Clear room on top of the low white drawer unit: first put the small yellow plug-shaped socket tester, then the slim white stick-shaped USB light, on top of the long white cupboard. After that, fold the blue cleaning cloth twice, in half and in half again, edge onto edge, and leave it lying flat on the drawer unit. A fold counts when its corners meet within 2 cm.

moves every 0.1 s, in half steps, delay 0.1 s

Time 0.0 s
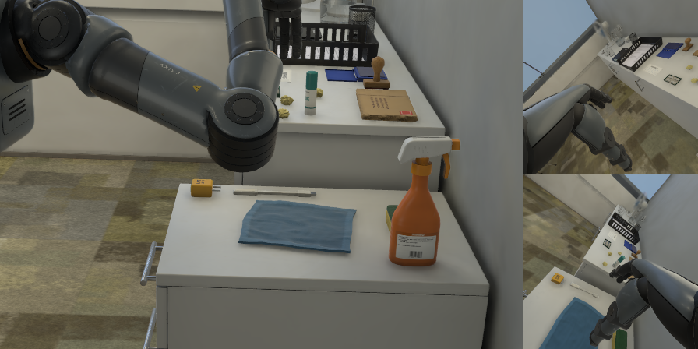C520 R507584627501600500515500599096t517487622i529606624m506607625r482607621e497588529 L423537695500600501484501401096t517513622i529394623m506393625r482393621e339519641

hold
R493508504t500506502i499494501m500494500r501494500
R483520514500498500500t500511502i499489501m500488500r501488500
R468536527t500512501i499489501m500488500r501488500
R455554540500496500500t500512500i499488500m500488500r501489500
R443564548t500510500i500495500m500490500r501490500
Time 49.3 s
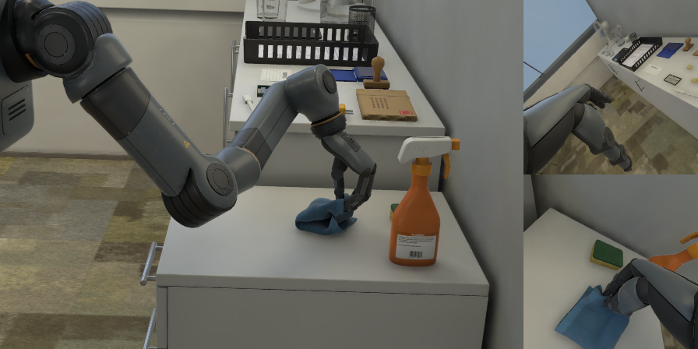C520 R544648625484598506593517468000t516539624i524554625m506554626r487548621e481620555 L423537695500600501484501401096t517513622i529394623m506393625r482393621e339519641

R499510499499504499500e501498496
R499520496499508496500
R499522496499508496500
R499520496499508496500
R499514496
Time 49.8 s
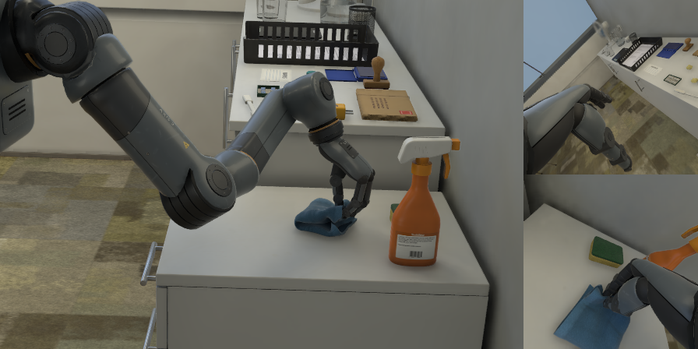C520 R544652624487599506592515463000t516539624i524554625m506554626r487548621e481621554 L423537695500600501484501401096t517513622i529394623m506393625r482393621e339519641

hold
hold
hold
R499496501t503519492i499489495m500494496r500502501
R499492501t502505497i500501498m500504498r499509501
R500492500t501488500i502516501m500516500r498519501
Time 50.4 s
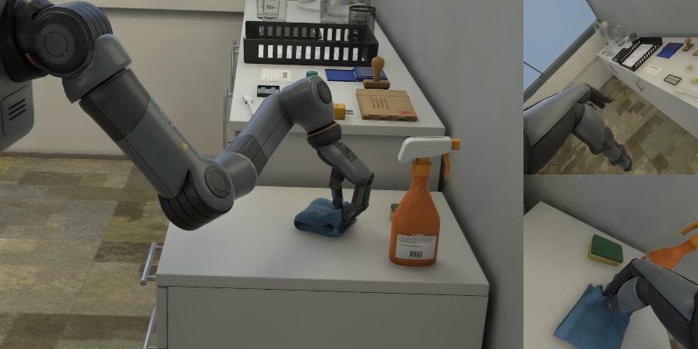C520 R544652624487599506591514461000t516540623i524555625m506555625r487551621e480621554 L423537695500600501484501401096t517513622i529394623m506393625r482393621e339519641

R500492500t501481500i502516500m500513499r498521500
R500490500t501479501i502517500m500516500
R500486500t500489500i501508499m500508500r499508499
R501476499t500497500i500503500m500504500
R501464496i500499500
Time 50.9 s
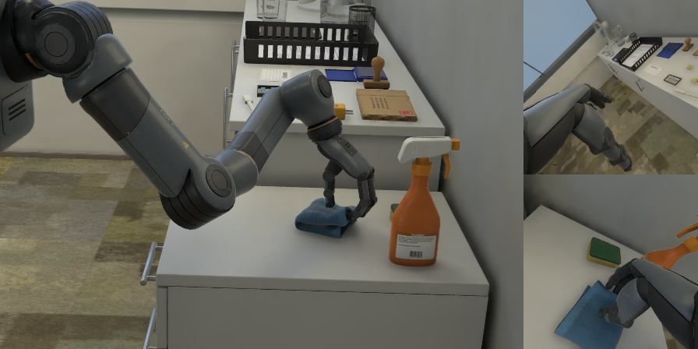C520 R544649624487599506591514461037t517520623i526574625m506573625r485572621e481621555 L423537695500600501484501401096t517513622i529394623m506393625r482393621e339519641

R494446486497498494500
R487430473496496490500
R480426463496494487500e507488462
R476432459494492486500
R479450468494494489500
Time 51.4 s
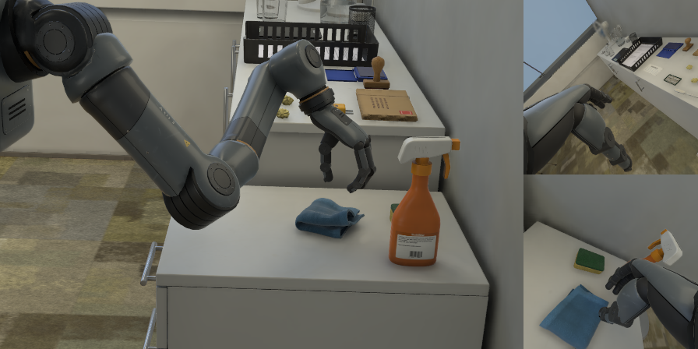C520 R540632616497600502594504465035t517521624i526573625m506573624r485573621e482618547 L423537695500600501484501401096t517513622i529394623m506393625r482393621e339519641

R486468480496496493500
R494486492
R500496497
hold
hold
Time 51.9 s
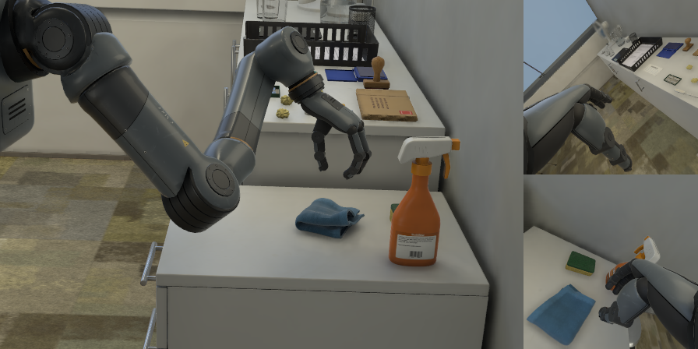C520 R538627613500600500594500467035t517521624i526573625m506573624r485573621e483618545 L423537695500600501484501401096t517513622i529394623m506393625r482393621e339519641

R506504508497502503500e525474494
R516510516492506506500e552446496
R528518523486510511500e569422510
R538524530482516516500e568416534
R544526532480518517500e555424561
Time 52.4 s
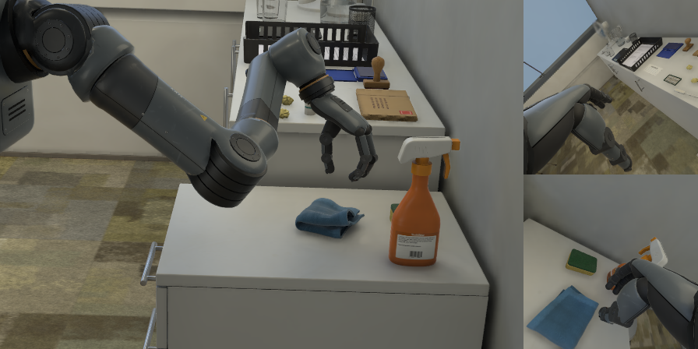C520 R543630617494599492592503461035t517521624i526573625m506573624r485573621e492607545 L423537695500600501484501401096t517513622i529394623m506393625r482393621e339519641

R545526537479518518500e538440581
R547526538479518518500e523456596
R547528535479518516500e506474610
R544528532480516514500e490484617
R538526532483514514500e480476622
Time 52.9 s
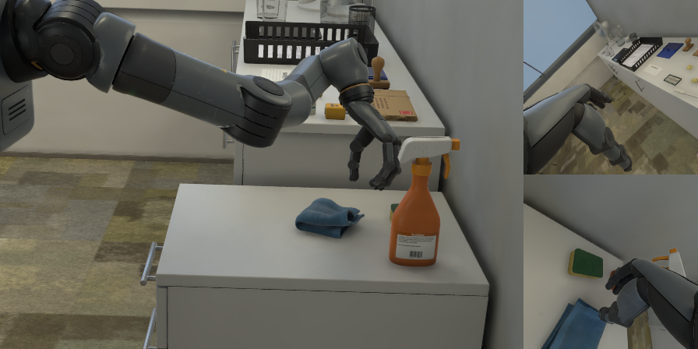C520 R555638626474593475583508444035t517521624i526573625m506573624r485573621e501592569 L423537695500600501484501401096t517513622i529394623m506393625r482393621e339519641

R527520527486510511500e475474610
R518510518492506506500e473478586
R510504510496502501500e482488547
hold
hold
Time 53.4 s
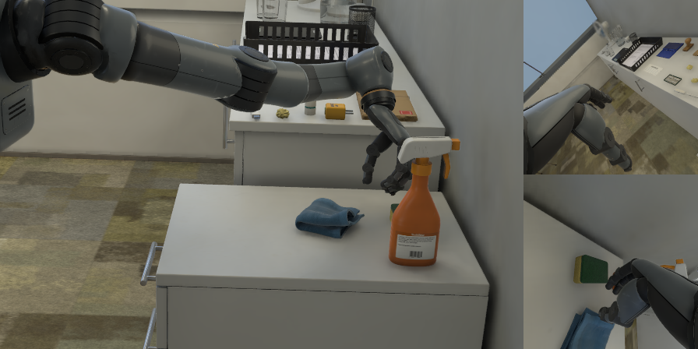C520 R560641630464588469577509437035t517521624i526573625m506573624r485573621e496586595 L423537695500600501484501401096t517513622i529394623m506393625r482393621e339519641

hold
R494506497504498499500
R489506494510496496500
R484506487517492491500
R479508482523490489500
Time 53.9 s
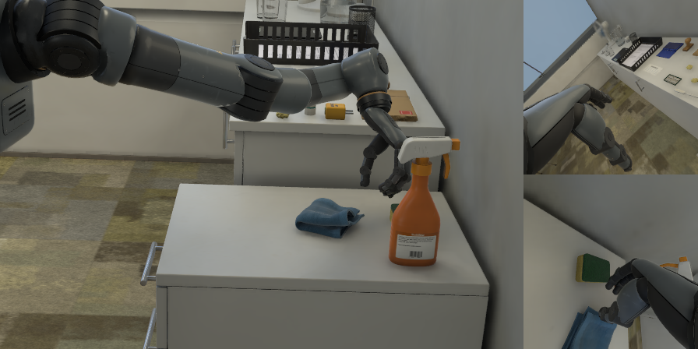C520 R559642629469591474580510441035t517521624i526573625m506573624r485573621e500589583 L423537695500600501484501401096t517513622i529394623m506393625r482393621e339519641

R475510477525488489500
R473510479528488489500
R472510480528486489500
R472510480528486489500
R475514480527488490500
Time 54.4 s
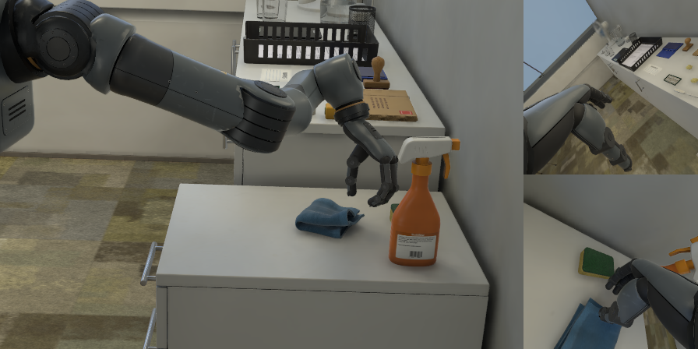C520 R552645625483598495588513454035t517521624i526573625m506573624r485573621e502592553 L423537695500600501484501401096t517513622i529394623m506393625r482393621e339519641

R480520483524488490500
R486538489514492494500
R492550494504498499500
R496544499
R497528500
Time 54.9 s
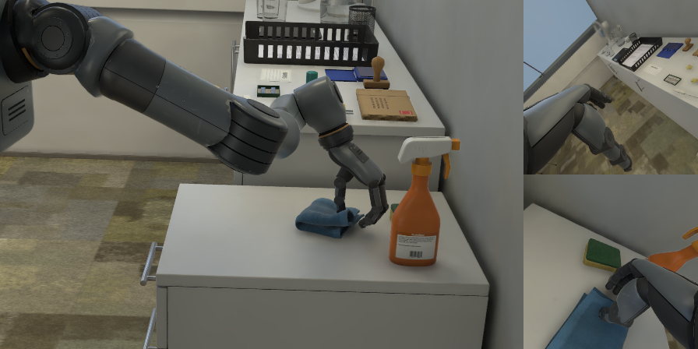C520 R549654622487599506591514461035t517521624i526573625m506573624r485573621e499594544 L423537695500600501484501401096t517513622i529394623m506393625r482393621e339519641

R500512500
hold
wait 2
R499504499t500505500i500495500m500495500r500496500
R497502500
R496502501i500495500m500495500r500496500
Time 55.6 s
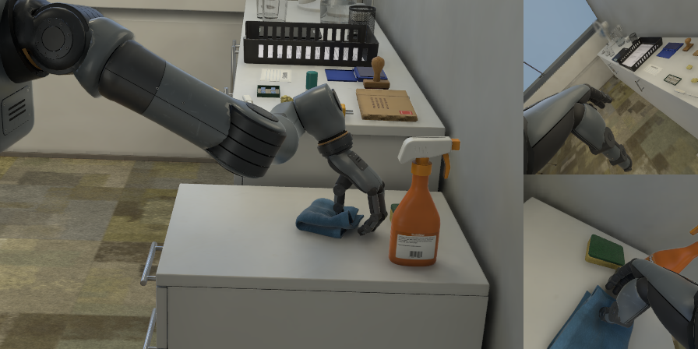C520 R548657623487599506591514461034t517521624i526572625m506572624r485572621e499596544 L423537695500600501484501401096t517513622i529394623m506393625r482393621e339519641

R496502501t500505500i499495500m500495500r500496500
R496502501i500495500m500495500r500496500
R494500503t500504500i499495500m500495500r500496500
R493500501t500505500i499494500m500495500r500496500e503494500
R493502501t500505500i499494500m500495500r500496500
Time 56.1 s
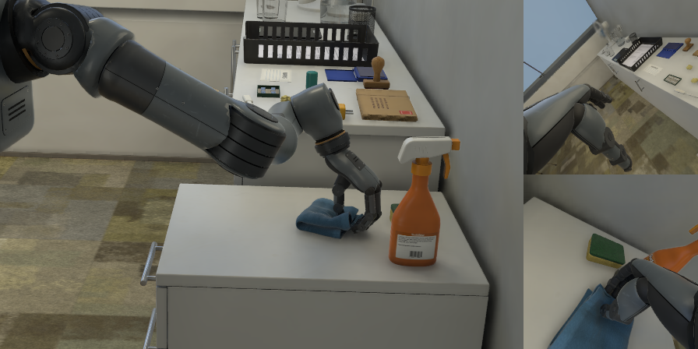C520 R547656623487599506591514461018t516528624i525563625m506563624r486565621e499596544 L423537695500600501484501401096t517513622i529394623m506393625r482393621e339519641

R494502503t500505500i499494500m500495500r500496500
R494500503t500505500i499494500m500495500r500496500
R494500503t500505500i499493499m500495500r500496500
R494502503t500506500i499492499m500494500r500495500
R494502503t500507499i499492498m500494499r500495500
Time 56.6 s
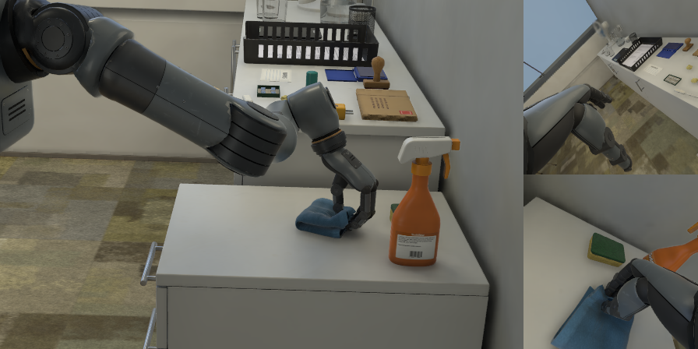C520 R546656624487599506591514461007t517533624i524556626m506557625r486559621e499596544 L423537695500600501484501401096t517513622i529394623m506393625r482393621e339519641

R494502503t500502499i499492498m500493499r500495500
Ri500496499m500493499r500495500
Rt500505499m500495499r500495500
Rt501513497i499494498m500497498r501494500
Rt502520494i499490496m500496496
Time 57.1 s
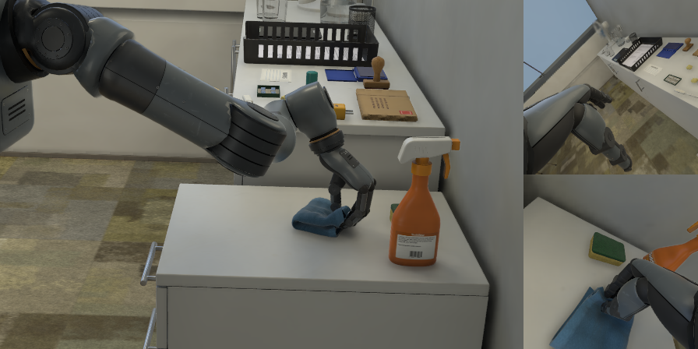C520 R545656624487599506591514461005t516531625i524553626m506552626r487551621e499596544 L423537695500600501484501401096t517513622i529394623m506393625r482393621e339519641

Rt503525492i499486495m500494496
hold
hold
hold
R500490500m500493497
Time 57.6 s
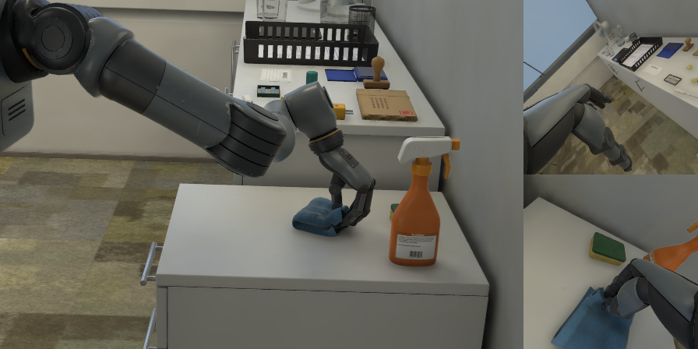C520 R545656624487599506591514461002t517534624i524552625m506553625r487548621e499596544 L422537695500600501484501401096t517513622i529394623m506393625r482393621e339519641

R499478501
R497474506500498500500
R494474508500494500500
R494480511500490500500
R494492511500490500500t502523492
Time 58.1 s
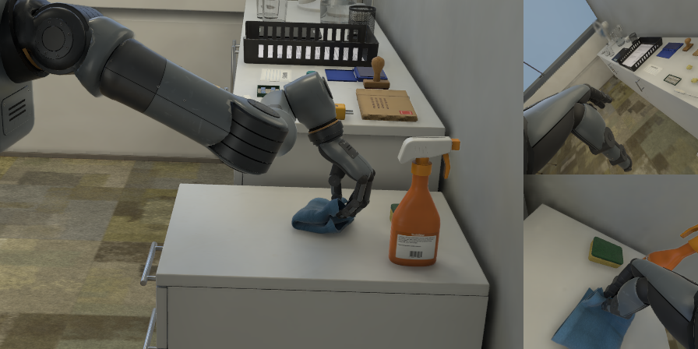C520 R544650625487599505592514464002t517534624i524552625m506553625r487547621e500594544 L423537695500600501484501401096t517513622i529394623m506393625r482393621e339519641

R496498507
hold
hold
R501510499i499486495
R501522496500502500500
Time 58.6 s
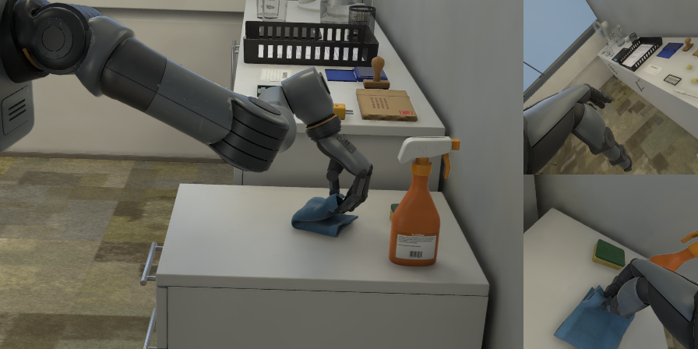C520 R543650627487599505593514467001t517534624i524552625m506553625r487547621e500594544 L423537695500600501484501401096t517513622i529394623m506393625r482393621e339519641

R500518497
hold
hold
R500496500i499487495
R501494499t502515495i499494498m500499498r499506501
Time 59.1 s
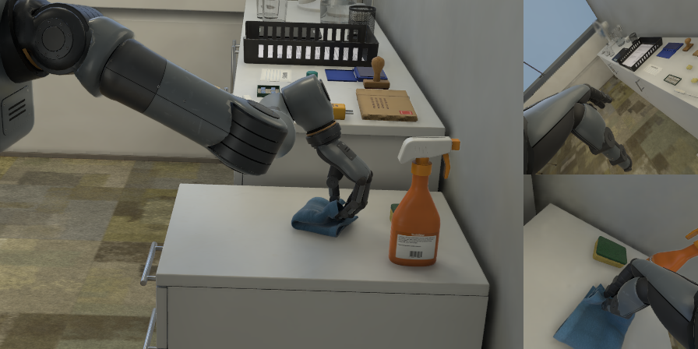C520 R543653626487599505593514466001t517534624i524552625m506553625r487547621e499595544 L423537695500600501484501401096t517513622i529394623m506393625r482393621e339519641

R501492499t501500498i501507500m500509499r499513501
R500492500t500490499i501515500m500515499r498521500
R499490501t500488499i502517498m500514499r498518500
R499486501t500488500i501515498m500510500r499511499
R497482500499502496500t500495500i501506499
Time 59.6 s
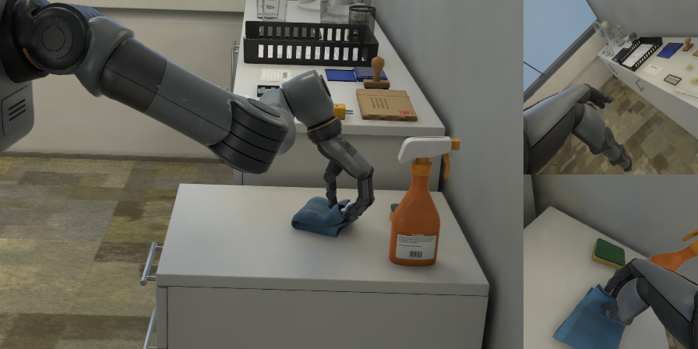C520 R543650626487599505593514466028t517524623i526570624m506569624r485570621e500594544 L423537695500600501484501401096t517513622i529394623m506393625r482393621e339519641

R494480500497504492500t500499500i500501500
R494480500497502492500
R493484501497502492500e506488503
R487502504496502490500
R483522509496500490500
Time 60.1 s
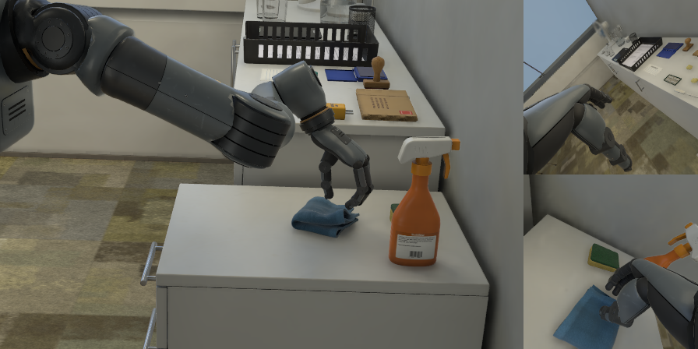C520 R542647626495600502593505464031t517523623i526571624m506570624r485571621e500592545 L423537695500600501484501401096t517513622i529394623m506393625r482393621e339519641

R483534509497500492500
R487540504497500494500
R493538501
R497530500t500501500i500501500r500498500
R500516500t501506500i500498500m500499500r500495500
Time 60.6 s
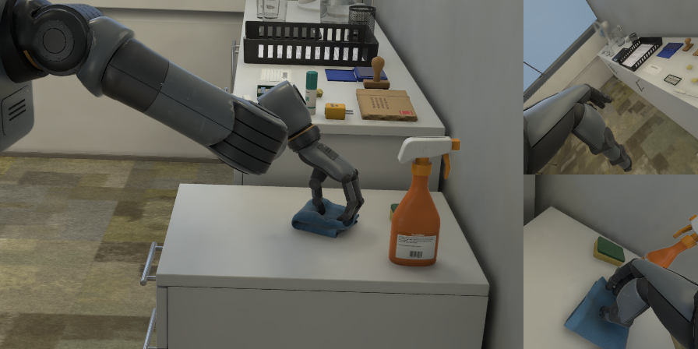C520 R539655628500600500593500464031t517523623i526571624m506571624r485571621e499596547 L423537695500600501484501401096t517513622i529394623m506393625r482393621e339519641

Rt501510498i500495499m500497499
R499510499500500500500t501513497i500494499m500497499
Rt501509498m500497500r500497500
Rt500502500i500499500
R499506499t500498501m500499501
